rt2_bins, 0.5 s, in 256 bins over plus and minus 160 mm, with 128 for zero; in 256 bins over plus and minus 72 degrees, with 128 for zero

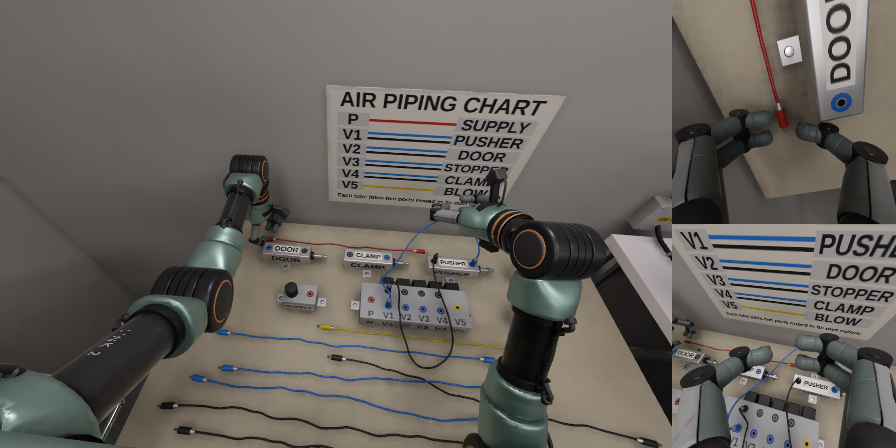R 557 -178 272, 83 22 -52, 26 -97 0, 21, tips 0 -20 129, 12 19 130, -12 18 130. L 637 255 25, 0 0 -100, -96 29 0, 22, tips 0 20 129, 12 -19 131, -12 -19 131. Base. Camera 133 10 675, 66 6 -75, 10 -100 0

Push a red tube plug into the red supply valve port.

0 128 128 128 128 128 128 211 128 128 128 128 128 128 128 128 128 130 126 121 128 128 131 211 128 128 128 128 128 128 128 128 128 128 128 128
